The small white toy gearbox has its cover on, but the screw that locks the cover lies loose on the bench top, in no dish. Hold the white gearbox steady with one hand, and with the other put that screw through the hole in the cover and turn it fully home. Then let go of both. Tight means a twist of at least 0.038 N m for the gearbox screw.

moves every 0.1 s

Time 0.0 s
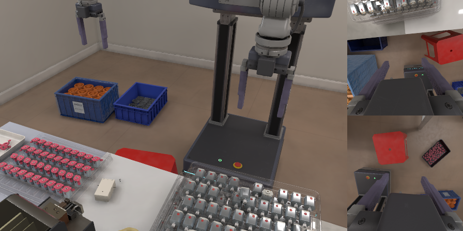C533 R429594508500600500409500542080e449531524 L550594398500600500409500542080e561531421

R501499500500500500460 L500499500500500500468
R503499496499501501460 L491499499497499501500
R505499488498501502460 L477498496493498501500
R508499481497502502500 L464497493490497502500
R510498476495502503460 L454496491487497503500
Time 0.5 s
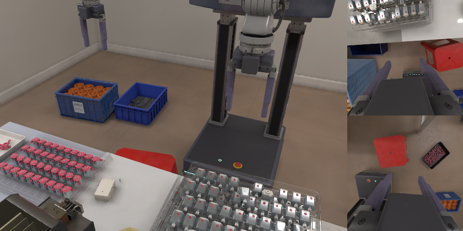C533 R431594503497600497410499544061e452531521 L539593396498599490408502538066e554531424

R511498475495503503460 L450494490486496503500
R512498474495503503460 L448492491485496503500
R511497474495503503500 L449491491485496504500
R511497474495502503500 L449489492486496504500
R511497475495502503500 L450487492486496504500
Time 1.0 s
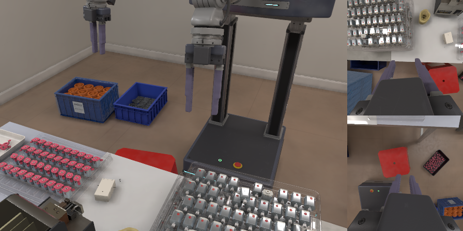C533 R437593489491599489412498548017e459531514 L513590391495593465405506530048e533531433

R512496474494503503500 L449486492485497504500
R512496474494503503500 L450484493485497505500
R512496475495503503500 L451483494486497505500
R511496475495503503500 L452482494486497505500
R511495475494502503500 L451480495486497505500
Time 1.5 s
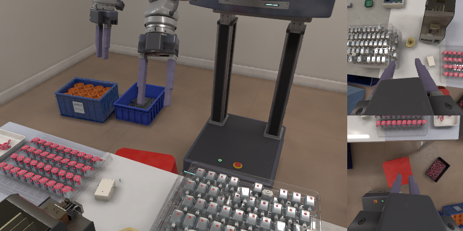C533 R442592475485597480415498553017e467531508 L486582387490581442403505523048e512531441

R511495475494502503500 L452479497486497505500
R511495475495502502500 L452477498486497505500
R511495476495503502500 L453476498486497505500
R511495476495503503500 L452475499486497505500
R510495479495502503500 L458477500488498505500
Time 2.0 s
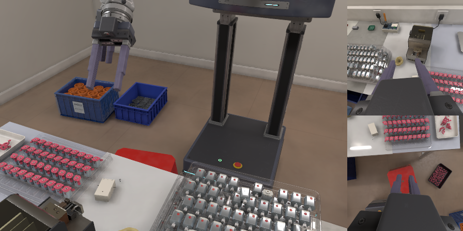C533 R448590463480594472417499556017e475531501 L461571386488563424401502517048e490531450

R508495484496501502500 L469481501491499504500
R506497490497501501500 L483487501494499503500
L493493501
hold
hold
R501498501
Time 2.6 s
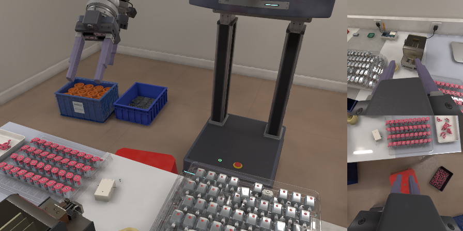C533 R449589459478593469418500558017e477531499 L454567386487557419401500516048e482531453

hold
R501499501
R501501501 L501501500
R501505500e499507500 L501505500e500507500
R501511500e499512499 L501511500e501512500
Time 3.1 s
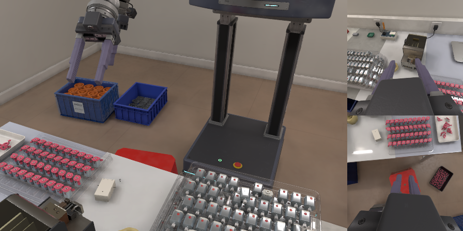C533 R449590459478593469418500557017e477532499 L454568386487557419401500516048e482532453

R501516500e499517499 L501515501e501517500
R501520501e499521499 L501520501e501521500
R501524501e498522498 L501523501e500522499
R500528500e497523497 L501527500e500523497
R500528500e497523496 L501528500e500523497
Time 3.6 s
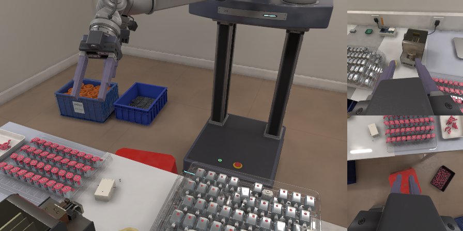C533 R449601459479593470418500557017e477543498 L454579386487558420401500516048e482543452

R501528500e498523498 L501527500e500523498
R501526501e499523499 L501524501e500523500
R501527500e499523499 L501525501e500523500
R501527500e499523499 L501525501e500523500
R501527500e499523499 L501525500e500523499
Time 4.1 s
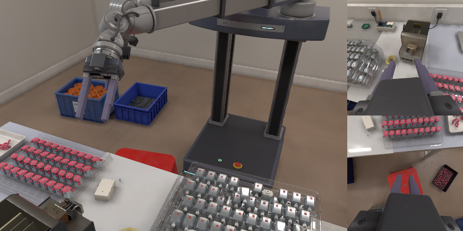C533 R449614459479593471418500557017e477555498 L454592386487559420401500516048e482555452

R501527501e499523499 L501524500e500523500
R501527501e499523499 L501524500e500523500
R501527500e499523499 L501524501e500523500
R501527500e499523499 L501524501e500523500
R501527500e499523499 L501524501e500523500
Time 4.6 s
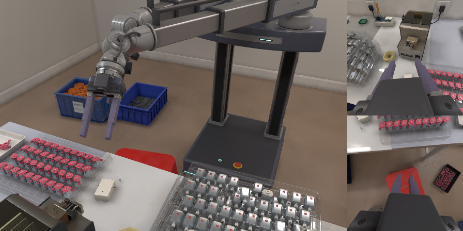C533 R449626459479593471418500557017e477568498 L454605386487559420401500516048e482568452

R501528501e499523499 L501525500e500523499
R501527501e499523500 L500524500e500523499
R500527500e499523499 L501525500e500523499
R500527500e499523499 L501524501e500523500
R501527500e499523499 L501525501e500523500
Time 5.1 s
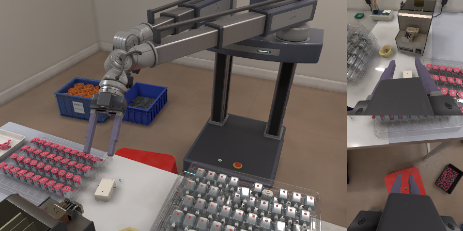C533 R449639459479593471418500557017e477580498 L454617386487559420401500516048e482580452

R501527501e500523500 L501524501e500523500
R501526500e499523500 L501524500e500523500
R501526500e500523500 L501523500e500523500
R501523500e501523501 L500520500e500523501
R501518501e501521503 L500516501e500521502
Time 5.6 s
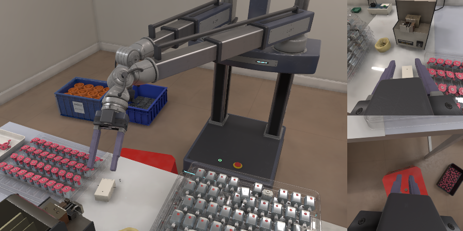C533 R449651459479593470418500557017e477593498 L454629386487558420401500516048e482593452

R501512501e501514502 L501511501e500514501
R501505500500500500500e499507500 L501505500e501507500
R500501500 L501500500
hold
hold
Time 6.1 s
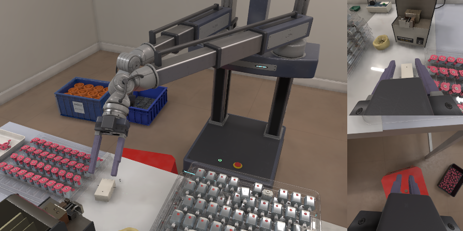C533 R449655459479593469418500557017e477597499 L454633386487557419401500516048e482597453

hold
L500498500
L499498499
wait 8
R501500500 L501500501
R501506500e500508500 L501506501e500508501
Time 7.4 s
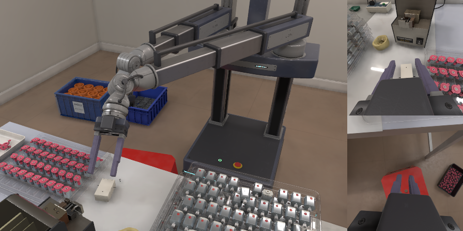C533 R449655459479593469418500557017e477597499 L454633386487557419401500516048e482597452

R501515500e500516500 L501515500e500516500
R501523500e499522499 L501522500e500522499
R501527500e498524498 L501526500e500524499
R500526501e499524499 L501525500e499524499
R500521501e500523502 L501520500499500500500e500523501
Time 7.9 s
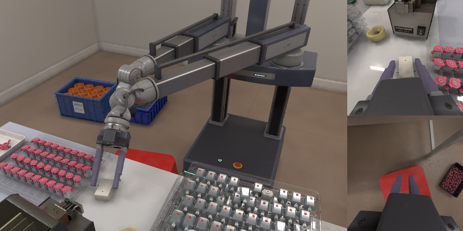C533 R449667459479593470418500557017e477607498 L454645386487558419401500516048e482607452

R501514501e501517502 L501513501e500517502
R501505500 L500504501
hold
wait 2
L501498500500500500460
L501498500500500500460
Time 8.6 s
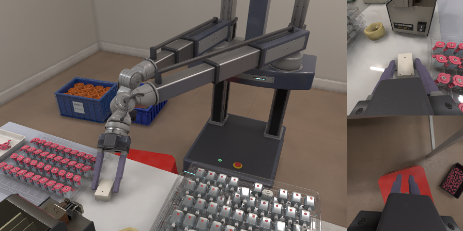C533 R449670459479593469418500557017e477612499 L454647386487557419401500516048e482612453

L501499500500500500460
hold
L501498501500500500460
L501498501500500500464
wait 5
R501497500 L500497500
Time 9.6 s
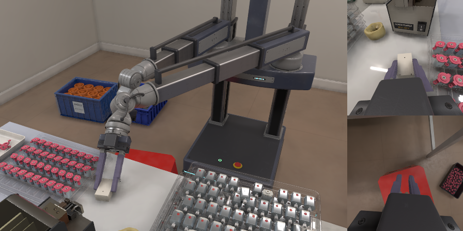C533 R449670459479593469418500557017e477612499 L454648386487557419401500516035e482612453

R501491500e500493500 L500491500e500493500
R501483500e500485501 L501483500e500485500
R501475501e501479502 L501475501e501479501
R501470501e502477503 L501469501e501477502
R500468501e502477504 L501467501e501477503
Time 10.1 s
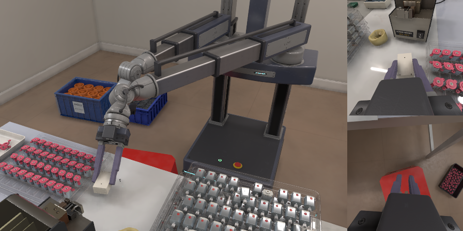C533 R449662459478592469418500557017e478603499 L454639386487556418401500516035e482603453

R500469500e501477502 L501470500e501477502
R500470500e500477501 L501472500e500477500
R501470500e500477500 L501472500e500477500
R501472500e500477500 L501474500e500477500
R501477500e498477497 L501479500e499477498
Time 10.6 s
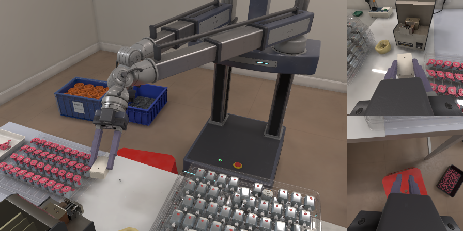C533 R449649459478592468418500557017e478591499 L454626386487556418401500516035e482591453

R501485500e498485497 L501487500e500485498
hold
hold
hold
hold
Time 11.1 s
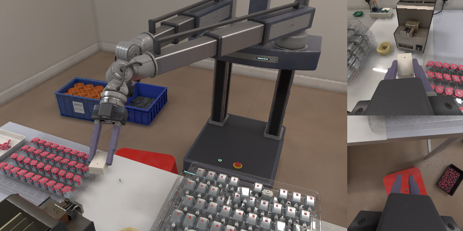C533 R449646459479593469418500557017e477587499 L454623386487557419401500516035e482587452

R507498490499499500500 L507502500502505499500
R513498478498497500500 L514507499504509497500
R518497468498496500500 L520510499506513495500
R521497464498496500500 L521511500506516495500
R521497462498496500500 L522511501506517495500
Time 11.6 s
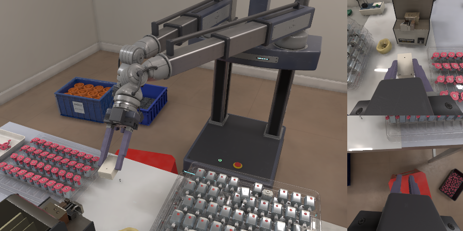C533 R456645447480592466416501554017e481587490 L461628386477564426406504533035e494587449

R520497462497496501500 L522510502505518496500
R518497462497495501500 L521509504505518496500
R517497462498495500500 L522507504504518496500
R514496461498496500500 L521505505504518497500
R511496461498496501500 L520504506503519497500
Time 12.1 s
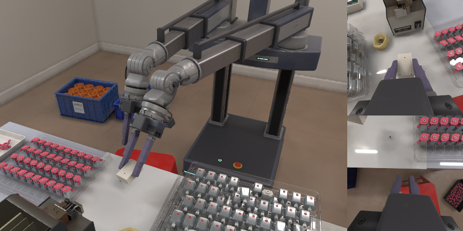C533 R464644427482591461412503547017e487587474 L472632387461571442421506561035e513587442

R507496460498496501500 L520503506502519498500
R502498459499496501500 L520502507502519499500
R497498458500497501500 L520500507501519500500
R494498459500497502500 L520499508500518500500
R492498466 L517498507500515500500
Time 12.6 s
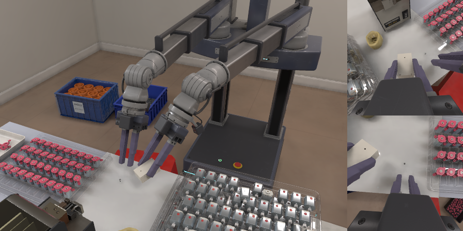C533 R465644406483590460409501541017e486587454 L482634391446574460446506584035e531587436

R493499476501498501500 L512498506500511500500
R495499487 L507498503500506500500
hold
hold
hold
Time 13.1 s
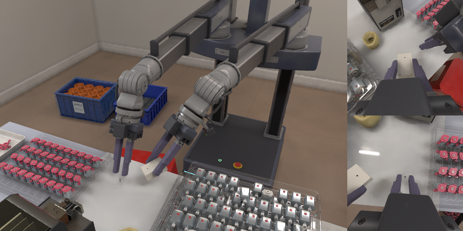C533 R462644399483590460408500539017e483587447 L485634392442573466455505589035e536587434

hold
R500501500502500499500
R500504500505500498500
R500506499508500497500
R500507499510500496500
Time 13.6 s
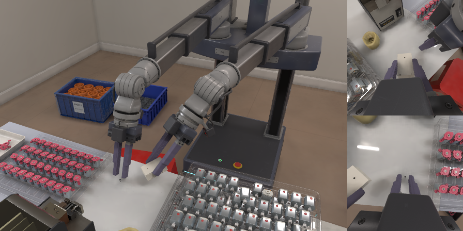C533 R462646398486594468408500539017e482587443 L485634392442574466455506589035e536587434

R499506499510500495500
R499505499510500495500
R500504500510500496500
R500503500510500496500
R500502500508500497500
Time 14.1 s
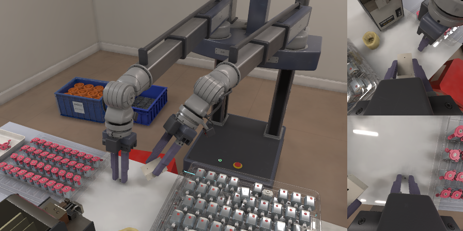C533 R462649398493599485408500539017e477587431 L485634392442574466455506589035e536587434

R500501501506500497500
hold
hold
hold
R500498500500500500483
hold
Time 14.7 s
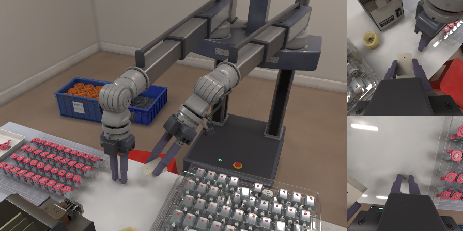C533 R462650398496599489408500539016e475587428 L485634392442574466455506589035e536587434

hold
R501498501
hold
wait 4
L501497500
R500494501e501496500 L501493500e501496500
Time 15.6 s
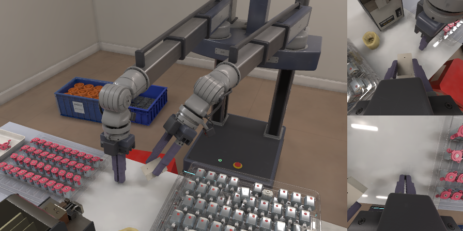C533 R462650398496599489408500539004e475587428 L485634392442573465455506589035e536587434

R500486501e501488500 L500486501e500488500
R500477501e501481500 L500477501e501481500
R501471501e501477501 L500471501e502477501
R501467500e502476502 L501467501e504476502
R501468500e501477501 L501469501500500500500e504477502
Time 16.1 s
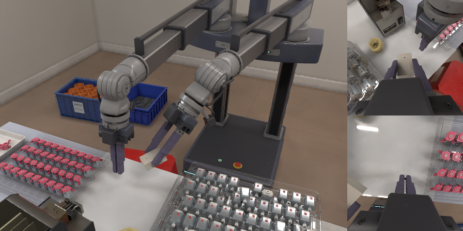C533 R462640398495599488408500539004e475578428 L485623392441572465454506589035e536578435

R500469501e501477500 L501471501e502477501
R500470501e500477500 L500473501e500477500
R500474501e500477499 L500477501e498477498
R501482501e500483498 L500484501e498483498
hold
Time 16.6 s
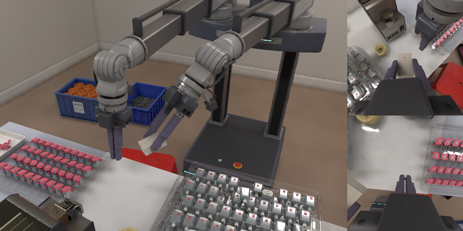C533 R462628398496599489408500539004e475566428 L485612392441573465455505589035e536566434

L501499501
hold
hold
hold
R500498500501477503500 L498500502499504498500
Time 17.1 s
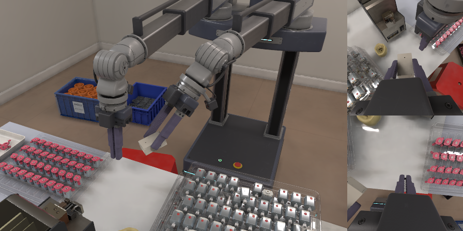C533 R462629398496599489407500537004e475566428 L485612392441573466455506589035e536566434

R500498500502454506500 L495502504498508496500
R500498501503443507500 L493503505498510495500
R501498501503443506500 L493503506498509495500
R501498501503442506500 L493503506498509495500
R500498501502442507500 L493503506498510495500
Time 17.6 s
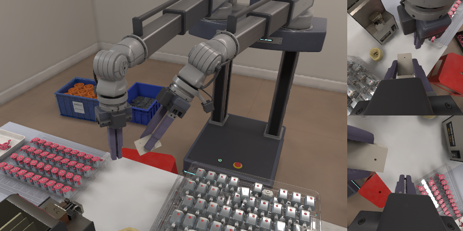C533 R462629398495599489419490442004e475566428 L481615394443577472471512595035e532566432

R500498501502441507500 L493503506498510495500
R501498501503442507500 L494502506498510496500
R501498501503442506500 L494502506498510496500
R501498501502445506500 L495502506498510496500
R499498502499461501500 L497502506499509496500
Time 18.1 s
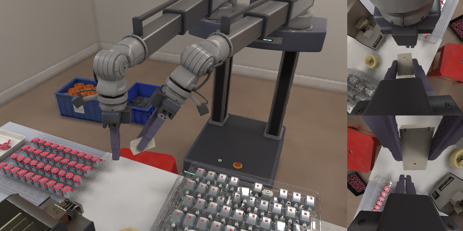C533 R462629398496599488506489401004e475566428 L478617397444581480490517598035e528566430

R498497504496478496500 L500503506499509496500
R497496507494486491500 L501503505499510495500
R497494509492486490500 L501503505499511495500
R498492511491486489500 L500503504499511495500
R498490513491486490500 L498503503498512496500
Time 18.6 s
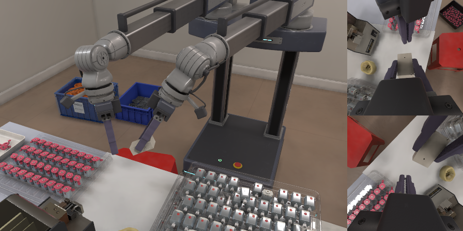C533 R460627402516596477530473408004e464566437 L478620399448585489510519598035e525566427

R498489515490486490500 L496502502498512496500
R499487516490486490500 L494502502498512496500
R500486515489486491500 L492501504498513497500
R503485513489486491500 L490500506498513498500
R505483509488487492500 L488499510498513499500
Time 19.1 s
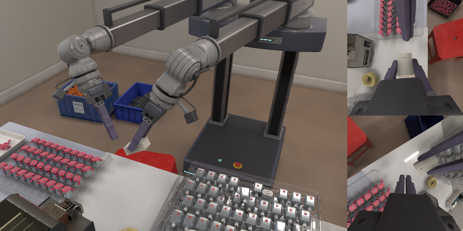C533 R460621409538586467545452425004e452566449 L473621401451587497533522592035e520566423

R507483506488487493500 L485499513499513500500
R507485504490489494500 L486498513499511500500
R507488501493492496500 L489497510500508501500
R504493500496496498500 L495497506500504501500
R502496501 L499498503
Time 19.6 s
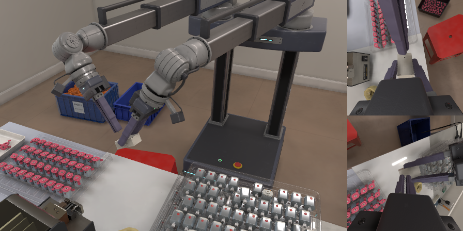C533 R463616409549578462551439440004e447566454 L468621405451587503546523586035e514566423

R501498501
R501498501500500500500
hold
R502500500501500501500
R504503498502500503500
R506505497503500505500
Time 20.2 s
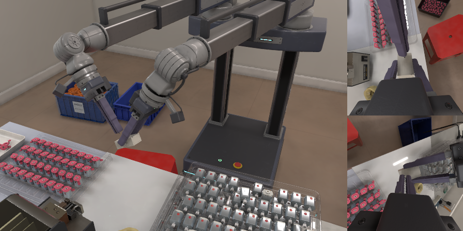C533 R464617409548580464552441439004e448566453 L468621406451587503545523586035e514566423

R506506497503500505500
R504504498503500504500 L500498501
R502502499
R501500500501500501500
R502500500501500501500
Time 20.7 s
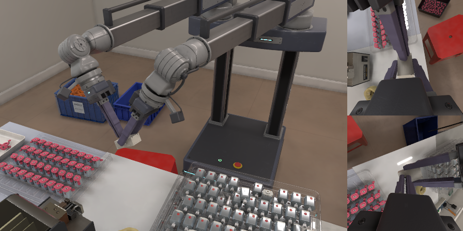C533 R465619408544584467555446436004e452566450 L468621406451587503545523586035e514566424

R502500500
R501500500501500501500
hold
R501500501500500501500
hold
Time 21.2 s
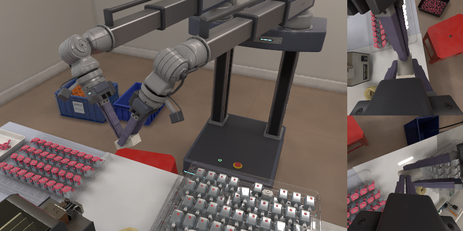C533 R465619408543584467556447436004e452566449 L468621406451587503546522586035e514566424

L501497501
R502499500
hold
R501498501500500500500
R500497502499500499500
hold
R501498500500500500500
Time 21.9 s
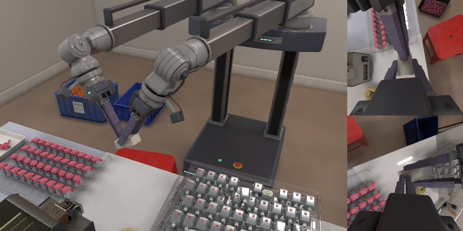C533 R465619408543584467555446436004e452566450 L468621406450587503545523586035e514566424

R501500500501500501500
R501500500
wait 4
R502498501
hold
hold
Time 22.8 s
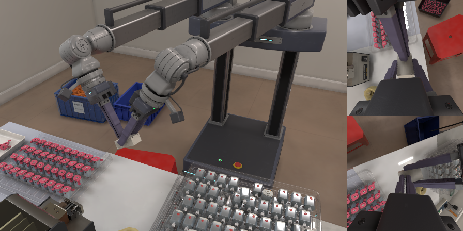C533 R465619408542584467556447436004e452566449 L468621406451587503545523586035e514566424

hold
R502499501
R502499501500500501500
R502500501498501503500
R502499501496502505500
R501499501495502506500
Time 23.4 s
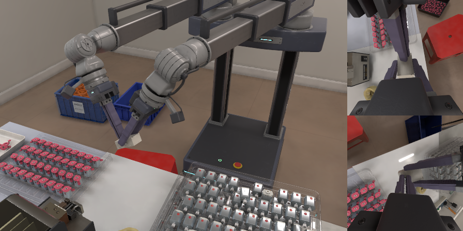C533 R465620408538585463557448437004e455566451 L468621406451587503546522586035e514566423

R501498501496505504500
R501498501505521495500
R502499501514538484500
R502499500519547478500
R501499501520550476500
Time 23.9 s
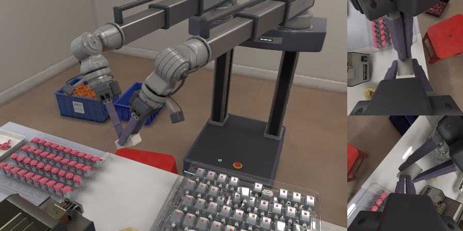C533 R465620407534585459506455411004e458566454 L468621406451587503546522586035e514566424

R501499501520551476500
R502499501521551476500
R502499501521550476500
R502499501520550476500
R502499502520550476500
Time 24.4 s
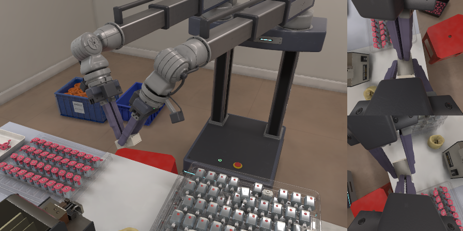C533 R465620407533585459421501439004e458566454 L468621406451587504546522586035e514566424

R502499502520550476500
R502499502521550476500
R502499502521550476500
R502499502521550476500
R502498502520550476500
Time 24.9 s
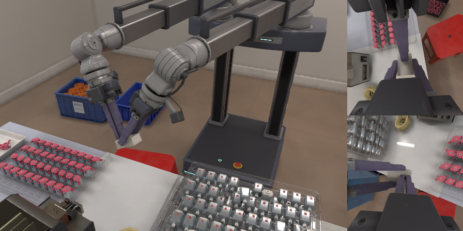C533 R465620407533585459415546528004e458566454 L468621406451587504546522586035e514566424

R502498502520550476500
R503498502520550476500
R503498501520550475500
R503498501520550475500
R503498501520551475500
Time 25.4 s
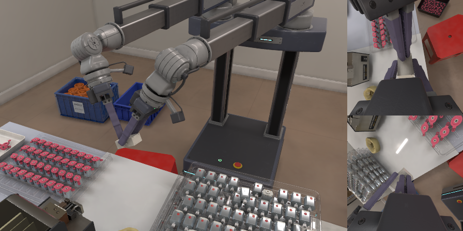C533 R465620407533585459494545589004e458566454 L468621406451587504546522586035e515566423

R503498502520550475500
R503498502520550476500
R503498501520550476500
R502498501520550476500
R502498501520550476500
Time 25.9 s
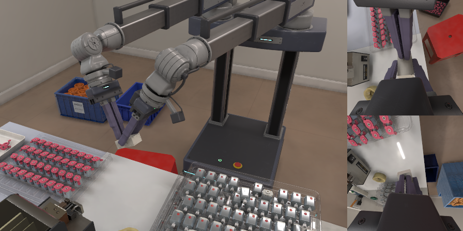C533 R465620407533586460578499563004e458566454 L468621406451587503546523586035e514566423

R502498501519550476500
R502498501520551476500
R502498501519550476500
R502498501519548477500
R502498501512531485500
